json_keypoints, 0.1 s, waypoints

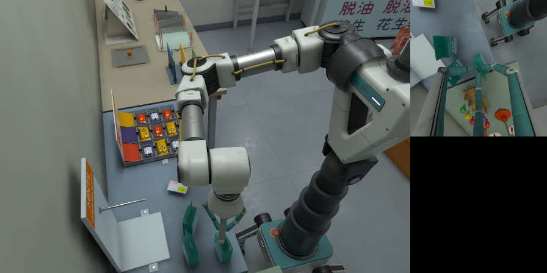R 427 110 142, -1 0 -100, -61 79 0, 12, tips 0 -12 200, 11 6 200, -11 6 200. Camera 560 419 886, -17 -65 -74, -97 24 1
{"arm": {"points": [428.1, 110.2, 261.6, 436.9, 96.8, 141.5, 417.1, 122.3, 141.6], "thumb": [0.0, -11.9, 199.8], "index": [11.2, 6.4, 199.9], "middle": [-11.1, 6.3, 199.8]}}

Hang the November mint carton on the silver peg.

{"arm": {"points": [428.4, 110.5, 252.5, 433.6, 102.1, 132.5, 421.3, 118.0, 132.5], "thumb": [0.0, -3.9, 199.8], "index": [4.5, 2.4, 199.8], "middle": [-4.3, 2.1, 199.8]}}
